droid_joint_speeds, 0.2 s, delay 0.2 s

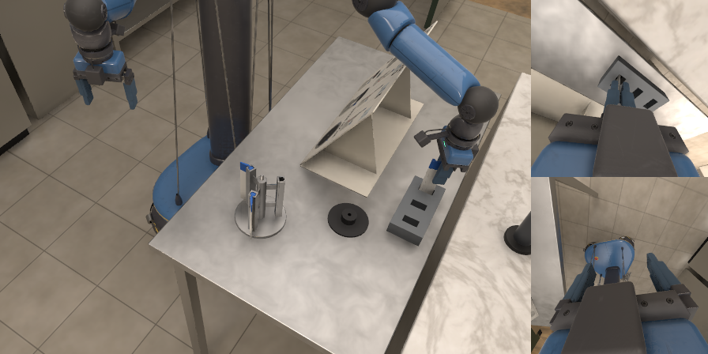R joints -7 1 114 0 -115 7, 426 -175 201, 0 0 -100, 0 -100 0, 94. L joints 46 36 42 2 -79 46, 457 602 88, 0 -4 -100, 100 4 0, 7. Torso joints 843. Base. Camera 1229 249 934, -64 -5 -76, -11 99 3

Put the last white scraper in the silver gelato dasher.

[0.00, 0.00, -0.01, 0.00, 0.00, 0.00, 0.00, -0.10, -0.17, 0.86, -0.01, -0.70, 0.23, 1.00, 0.000, 0.000, 0.000, 0.00]
